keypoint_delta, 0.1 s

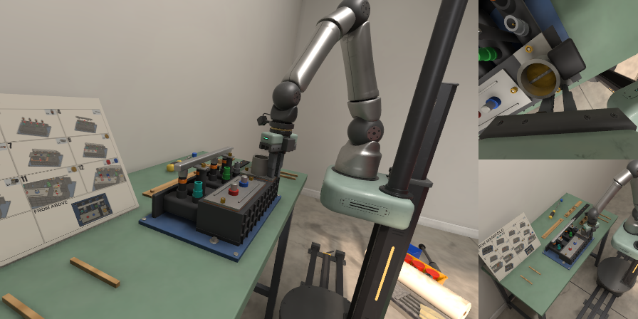R 128 207 668, 0 100 0, 77 0 64, 15. Base. Camera 311, 3 26 97, 99 -12 0

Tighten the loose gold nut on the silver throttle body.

R500501500492500494507500506
